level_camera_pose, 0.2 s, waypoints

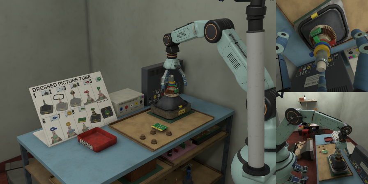R 194 524 1556, 3 100 -1, -97 4 26, 141, tips 0 -79 147, 66 38 148, -70 41 147. Base. Camera 722, 0 35 94, 100 0 0
R549631639503600499403504526141t500500500i500500500m500500500 B500500500

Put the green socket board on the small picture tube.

R549631639503600499403504526142t500497499i505503498m499501500
